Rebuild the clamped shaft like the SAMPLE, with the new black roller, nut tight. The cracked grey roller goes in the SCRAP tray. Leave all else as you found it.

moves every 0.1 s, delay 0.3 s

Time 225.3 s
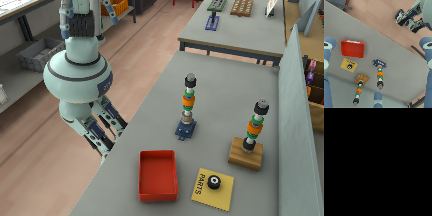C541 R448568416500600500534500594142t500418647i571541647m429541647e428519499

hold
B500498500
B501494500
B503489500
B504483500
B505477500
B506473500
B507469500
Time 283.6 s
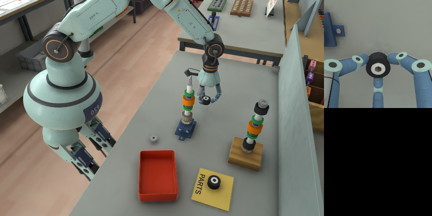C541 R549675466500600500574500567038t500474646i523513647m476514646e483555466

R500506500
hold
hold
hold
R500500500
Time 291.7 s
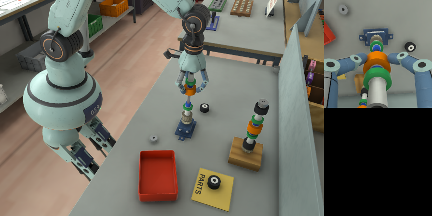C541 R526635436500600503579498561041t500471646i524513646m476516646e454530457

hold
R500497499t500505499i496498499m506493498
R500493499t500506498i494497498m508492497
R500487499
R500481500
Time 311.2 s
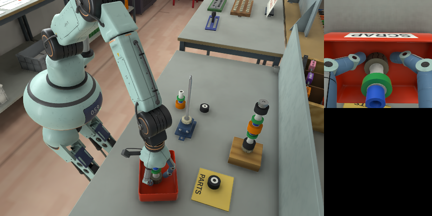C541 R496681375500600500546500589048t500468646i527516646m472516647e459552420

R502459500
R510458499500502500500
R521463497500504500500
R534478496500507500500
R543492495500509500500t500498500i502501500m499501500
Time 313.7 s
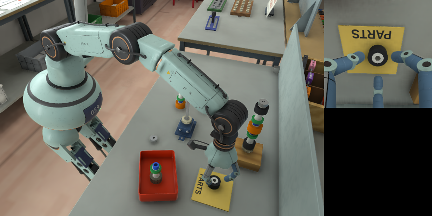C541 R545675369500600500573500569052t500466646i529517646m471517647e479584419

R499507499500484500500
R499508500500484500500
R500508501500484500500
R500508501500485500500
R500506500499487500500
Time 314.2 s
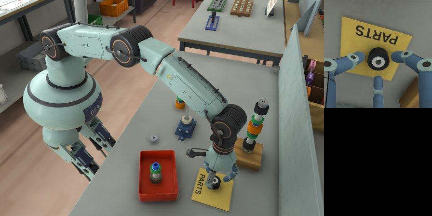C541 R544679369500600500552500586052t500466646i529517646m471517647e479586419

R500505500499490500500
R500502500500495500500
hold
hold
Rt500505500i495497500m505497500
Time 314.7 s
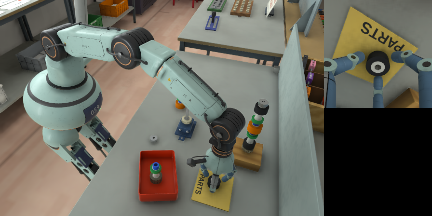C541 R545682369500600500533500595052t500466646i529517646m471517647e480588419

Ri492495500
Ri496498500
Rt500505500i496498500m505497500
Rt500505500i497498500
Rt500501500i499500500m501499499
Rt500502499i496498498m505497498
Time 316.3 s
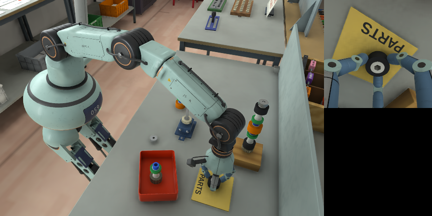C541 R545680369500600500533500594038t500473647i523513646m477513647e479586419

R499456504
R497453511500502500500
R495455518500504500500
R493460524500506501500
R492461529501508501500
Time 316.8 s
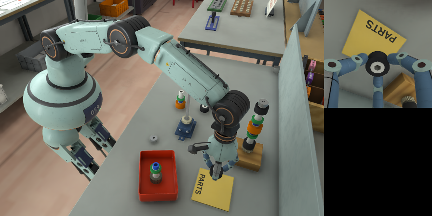C541 R544661370500600500533500594038t500473647i523513646m477513647e476573422

R492464531501508500500
R492465532500508500500
R491465533500508501500
R491466533501508501500
R491464534501508500500
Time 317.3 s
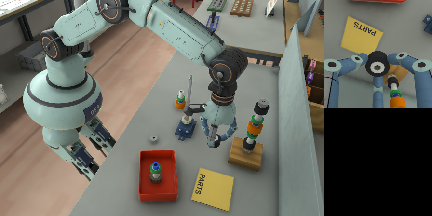C541 R540640385501600500545500589038t500473647i523513646m477513647e469552434

R491465534501508500500
R490468535501508501500
R490471537501508501500
R489478541500508500500
R488486543500509500500
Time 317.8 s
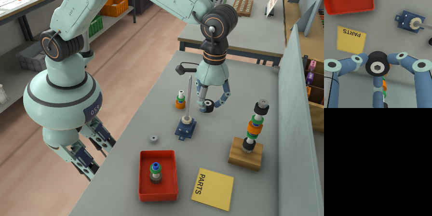C541 R535621404500600500559500581038t500473647i523513646m477513647e459537446

R488492545501509500500
R489499542501507501500
R491504532501505501500
R494507523501504500500
R497508512
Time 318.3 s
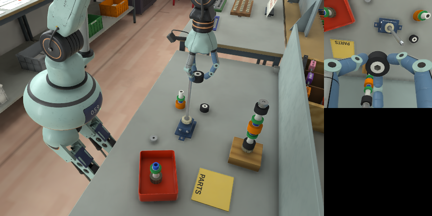C541 R528612429500600499572500570038t500473647i523513646m477513647e448527458

R499508505
R500505501
hold
hold
R500500500
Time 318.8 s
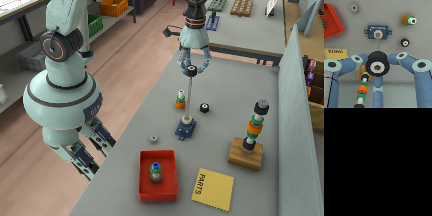C541 R526616436500600500574500567038t500473647i523513646m477513647e446526460

hold
R501501500
R501502500
R501503500
R500504500
R500505500
R500505500t500504499i496497500m505497499
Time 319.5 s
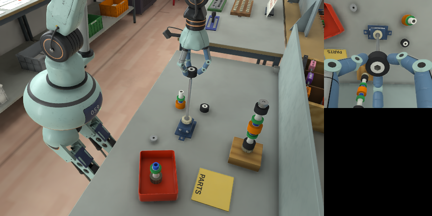C541 R526616435500600500574500567038t500473647i523513646m477513647e447526460

R500505500
R500505500
R500505500
R500505500
R500505500
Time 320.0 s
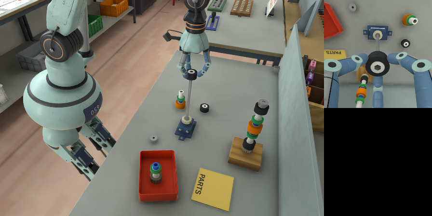C541 R526619435500600500574500567038t500473647i523513647m477514647e448526459

R500505500
hold
hold
hold
R500504500
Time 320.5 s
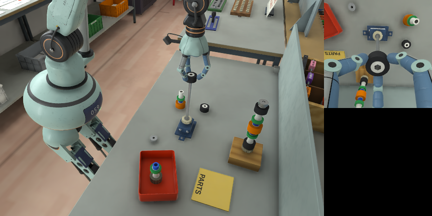C541 R526622436500600500574500567038t500473647i523513647m477514647e449527459

R500510500
R500518500
R500525500
R500526500
R500522500498501500500
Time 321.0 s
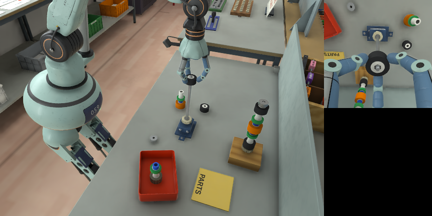C541 R526626436500600500574500567038t500473647i523513647m477514647e450527459

R499514502492501498500
R499507503485500497500i495498497m504496498
R499503503482500497500
R499504503482500497500
R499504503482500496500i498498500m506497498
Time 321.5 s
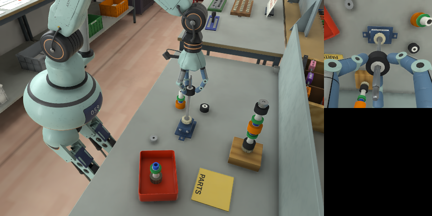C541 R526636436502599489574506566037t500473647i522513647m476514647e452528460

R498505503482500496500
R498506503482500497500
R499505503484501497500
hold
R500503499500500500500i501500502m509498497
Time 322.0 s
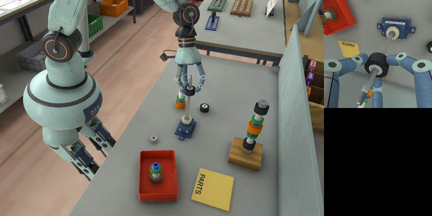C541 R526637437509590457575522562038t500473647i521512645m474513648e451527466

hold
hold
hold
R500507499t500508497i499500501m513496495
R500513499i498500501m514495495
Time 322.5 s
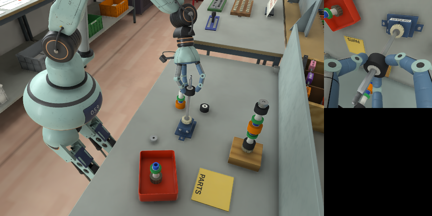C541 R526637437511588453576524561037t500472647i520511644m474513648e451527467

R500522498
R500533498t500507498i496498500m512496496
R500539498
R500543498
R500543498
R500541498
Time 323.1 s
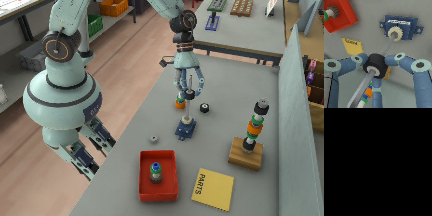C541 R526646438511588453576524561036t500472647i519510643m473512647e458531467

R500533498
R500526498
R500519498
R500514498t500506498i497499500m510497497
Rt500502499i499500500m503499499
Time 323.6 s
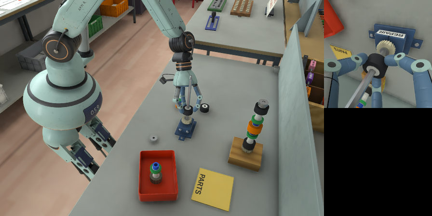C541 R526664438510588453576524561036t500472647i519510643m473512647e468539467

Rt500499500i501500500m499501500
Rt500497500i503502501m498502500
R501503497t500495500i505503501m496503500
Rt500490500i513508503m493506499
Rt500493499i515510503m495505499
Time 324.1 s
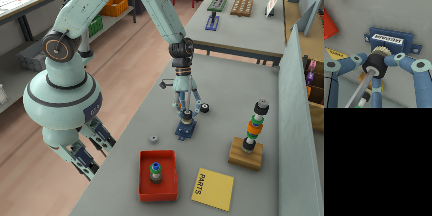C541 R526668438510588453575524561038t500470647i519510643m472512647e470541466

Rt500496500i513509503m498504499
Ri505504502
R499498502i500500501
R498496506i498499500
R497492512
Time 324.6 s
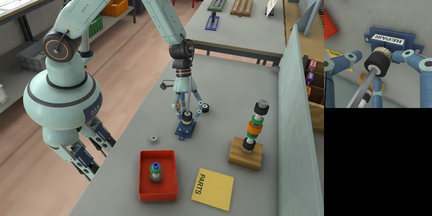C541 R526668437510588453576524561061t500462647i534520646m466518646e470541466

R496488520
R496483526503500501500
R496480528508500502500
R496480529514500503500t500513500i490494500m510495500
R497483529517500504500
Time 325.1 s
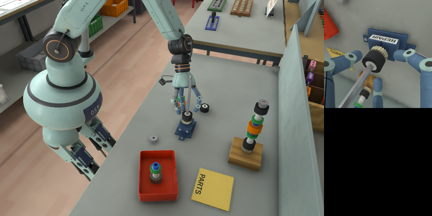C541 R524664444510588453576524561060t500462647i533519647m467519646e466537470

R499490530519500504500t500513500i490494500m510494500
R500498531519500504500i495497500m504498500
R500504530518500503500i496498500m504498500
R500508528518500503500t500504499i496498499m503498499
R500510520513500503500t500506497i492496497m508495497
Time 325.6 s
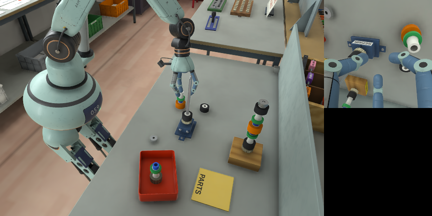C541 R522656461504598478575511566037t500475647i524513647m476514646e459532470

R500510510506500501500t500499500i499499500m501499500
R500508504m500500501
R500505501501500500500
hold
Ri501501500
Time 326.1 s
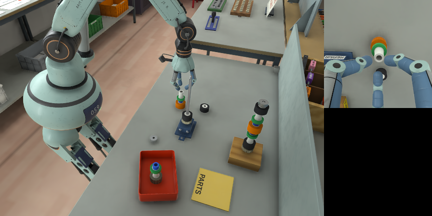C541 R522660472500600499575500567026t500479646i518510645m482510645e462534469

hold
R500501500
R500505500
R500510499
R500514499
R500514500
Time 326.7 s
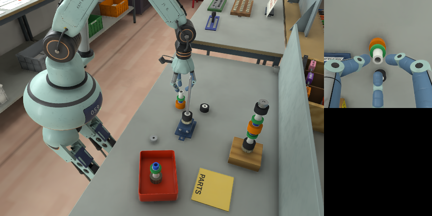C541 R522661472500600500575500567031t500476647i520512646m480511647e463535469

R500511500
R500506500
R500503500
hold
hold
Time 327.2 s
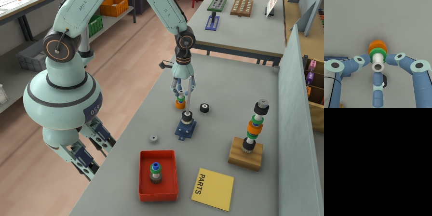C541 R522667472500600500574500567031t500476647i520512646m480511647e466537469

Rt500505500i492495500m504498500
hold
Rt500506500i496498500m504498500
Rt500506500i496498500m504497500
Rm504497500
Rt500502499i497498499m503498499
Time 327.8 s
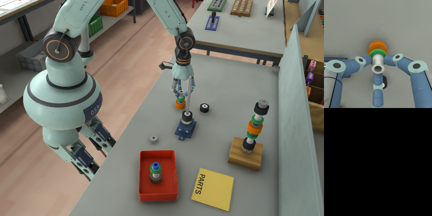C541 R522668472500600500575500567021t500481647i515508647m483510647e467538469

Rt500502498i496497497m504497497
hold
Rt500503498i497498498m504498498
Ri497499499
hold
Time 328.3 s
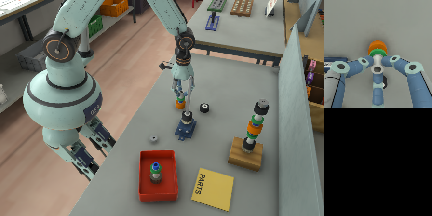C541 R522668472500600500575500567017t500483647i513507646m485509647e467538469

hold
R500495500
R500489500
R500481499
R500472497
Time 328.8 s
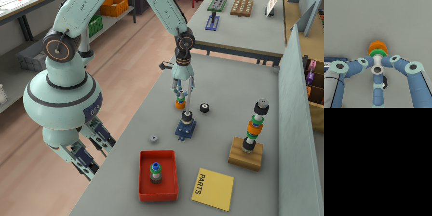C541 R522668472500600500575500567017t500483646i513508646m485509646e466537469

R500462495
R500456492
R501453489
R501452488m503497498
R501453487
